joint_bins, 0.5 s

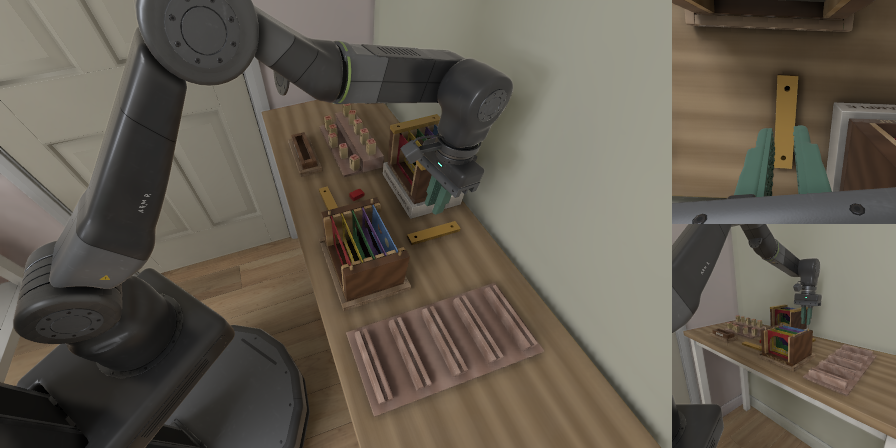R joints 33 52 54 0 79 0, 548 -393 112, -7 5 -100, 55 84 0, 15. Torso joints 394. Camera 102 -472 576, 51 37 -78, 53 -84 -6

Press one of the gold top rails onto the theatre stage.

129 142 135 128 92 153 34 128
